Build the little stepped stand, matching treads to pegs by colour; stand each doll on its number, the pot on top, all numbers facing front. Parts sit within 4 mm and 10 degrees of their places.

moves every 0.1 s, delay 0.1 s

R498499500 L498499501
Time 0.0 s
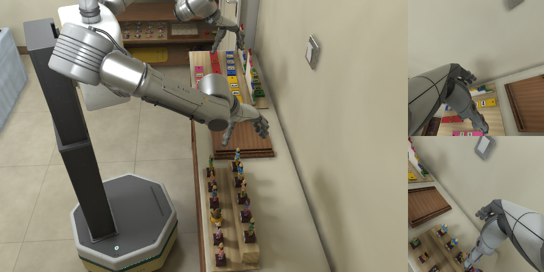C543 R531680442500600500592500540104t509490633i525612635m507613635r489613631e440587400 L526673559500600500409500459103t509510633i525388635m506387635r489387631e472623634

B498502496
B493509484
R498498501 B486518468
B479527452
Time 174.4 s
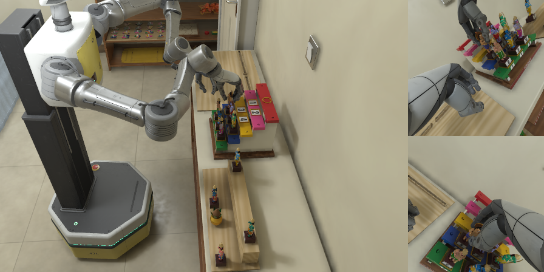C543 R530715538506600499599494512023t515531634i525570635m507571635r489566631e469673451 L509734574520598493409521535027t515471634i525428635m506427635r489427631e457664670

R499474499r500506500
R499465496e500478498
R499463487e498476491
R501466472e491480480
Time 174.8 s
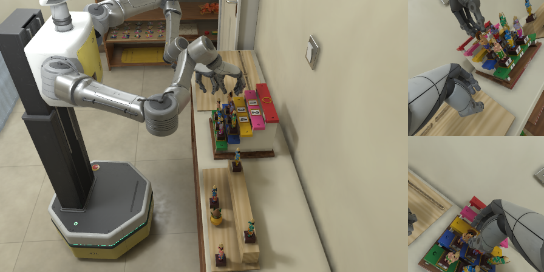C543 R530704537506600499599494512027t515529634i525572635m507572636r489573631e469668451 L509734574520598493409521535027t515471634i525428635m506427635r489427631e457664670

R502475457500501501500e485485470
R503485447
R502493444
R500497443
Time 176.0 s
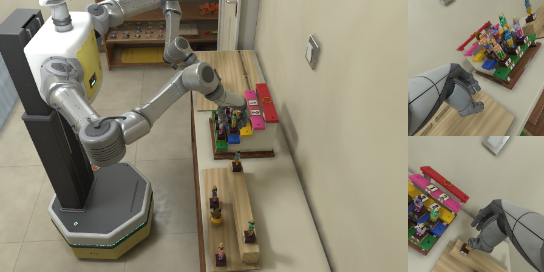C543 R527695472504600500599496509027t515528634i525572635m507572636r489573631e435657411 L509734574520598493409521535027t515471634i525428635m506427635r489427631e457664671

R492501444
R492502444
R492503444500501501500
R493504445
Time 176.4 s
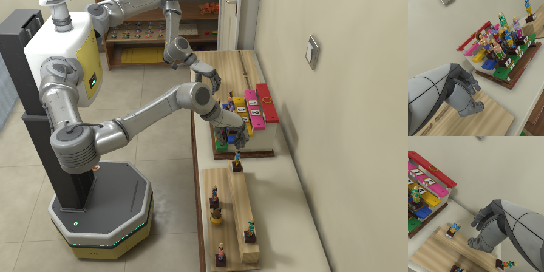C543 R523696449503600500600497509027t515528634i525572635m507572636r489573631e420655403 L509734574520598493409521535027t515471634i525428635m506427635r489427631e457664670

R493504445e477492492
R493505445e480491494
R494506445499501501500
R494508445
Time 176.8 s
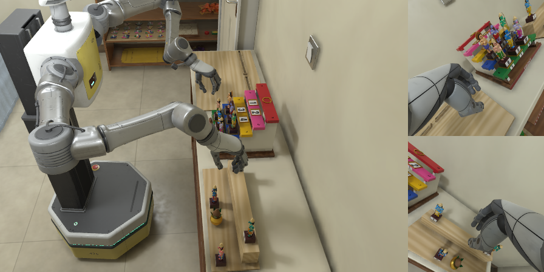C543 R520699425502600500600498508027t515528634i525572635m507572636r489573631e409651399 L509734574520598493409521535027t515471634i525428635m506427635r489427631e457664670

R494509446
R494511446500501500500
R495513447
R495517448
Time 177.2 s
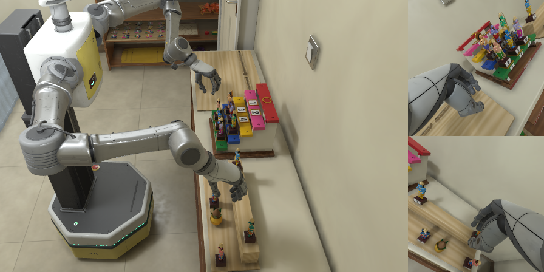C543 R518703402501600500600499507027t515528634i525572635m507572636r489573631e404651398 L509734574520598493409521535027t515471634i525428635m506427635r489427631e457664670

R495523451
R495531456499501501500
R496536466
R497538479
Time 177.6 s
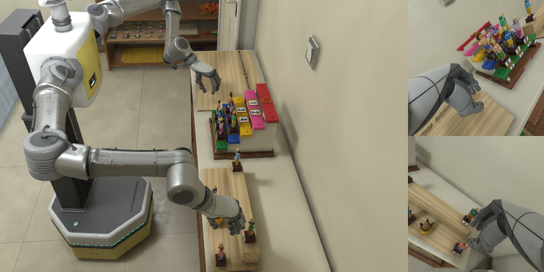C543 R516715383500600500600500506027t515528634i525572635m507572636r489573631e405655397 L509734574520598493409521535027t515471634i525428635m506427635r489427631e457664670

R498530490
R499517498e507507501
R499505501
hold
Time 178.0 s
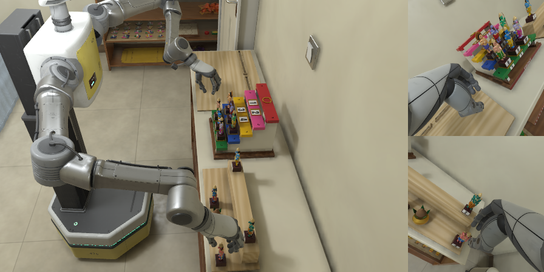C543 R516726378500600500600500506027t515528634i525572635m507572636r489573631e407660397 L509734574520598493409521535027t515471634i525428635m506427635r489427631e457664671

hold
hold
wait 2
R499498503
hold
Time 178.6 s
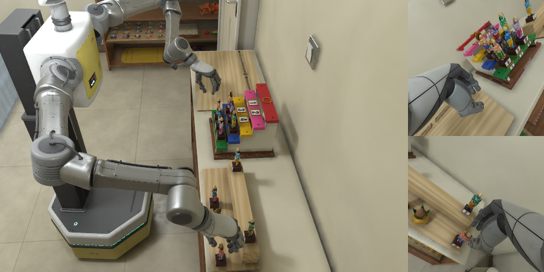C543 R516726378500600500600500506027t515528634i525572635m507572636r489573631e407660397 L509734574520598493409521535027t515471634i525428635m506427635r489427631e458664670

R499498502
hold
hold
R499509502
R499519503t500503500i500498500m500498500r500499500
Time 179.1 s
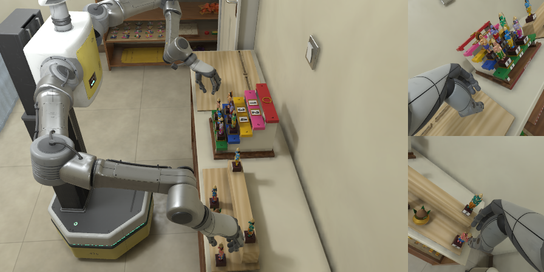C543 R516726379500600500600500506027t515528634i525572635m507572636r489573631e407660397 L509734574520598493409521535027t515471634i525428635m506427635r489427631e457664670

R499526503t501506500i500495500m500494500r500496500
R500525502i500495500
R499517501500499500500t501505500i500495500m500494500r500496500
R499506501t501504500i500495500m500494500r500496500
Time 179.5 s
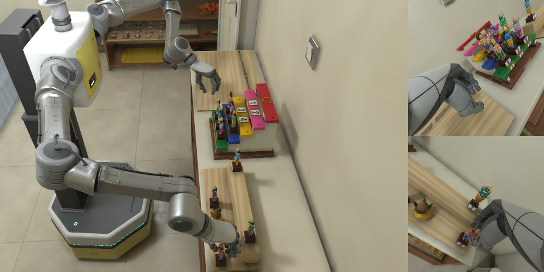C543 R516736379500600500600500506017t516534634i525567635m507567636r489570631e408664397 L509734574520598493409521535027t515471634i525428635m506427635r489427631e458664670

Rt501504500i500495500m500494500r500496500
Rt501504500i500494500m500494500r500496500
Rt500499500i500499500r500496500
R499499501t500505499i499497499m500498499r500493500
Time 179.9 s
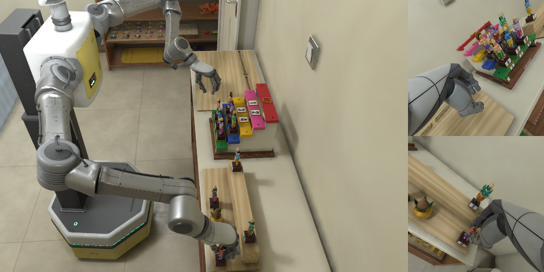C543 R516737379500600500600500507009t516536635i526563636m507561636r489565631e408665397 L509734574520598493409521535027t515471634i525428635m506427635r489427631e457664670

Rt501511497i499496498m500498498r500492500
Rt502515495i499494497
Rt501513496m499496498
Rt501513496i498492498m499494498r500498500
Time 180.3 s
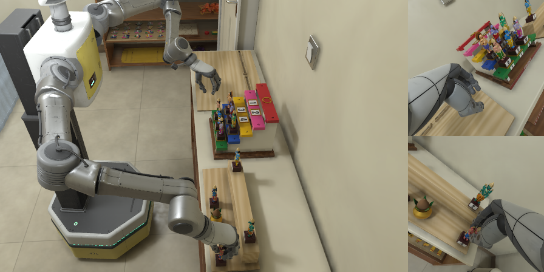C543 R516737379500600500600500507007t517538634i525563635m507562636r489557631e408665397 L509734574520598493409521535027t515471634i525428635m506427635r489427631e458664670

R499497501t501512496
R499493501t501512496
R499482501t501513496
R498470502t501513496
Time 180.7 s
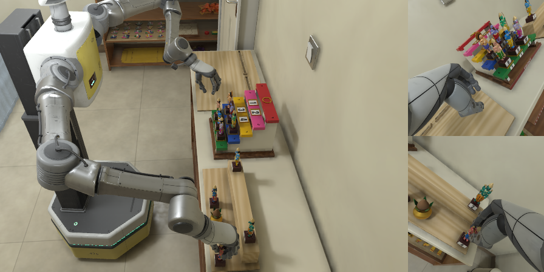C543 R516736379500600500600500507007t517538634i524562636m506561636r489555631e408665397 L509734574520598493409521535027t515471634i525428635m506427635r489427631e457664670

R497455505t501513496
R495445508t501513496
R491442514t500513496
R488444521t500513496
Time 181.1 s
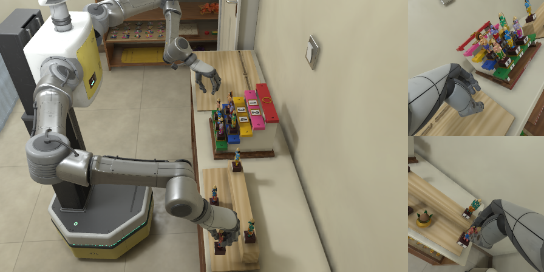C543 R515718381500600500600500507007t516538634i524562636m506561636r489555631e405658397 L509734574520598493409521535027t515471634i525428635m506427635r489427631e457664671

R485452531t500513496
R485460541499500501500t500513496
R495469549t500513496e497488502
R507475553499500501500t500513496e513495504
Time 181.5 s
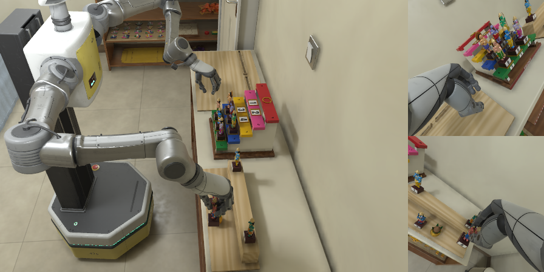C543 R510699395500600498600501507007t516538634i524562636m506561636r489555631e397648397 L509734574520598493409521535027t515471634i525428635m506427635r489427631e457664670

R518480555499500502500t500513496
R524482554t500513496
R527484553499500501500t500513496
R528485552498500501500t499513496
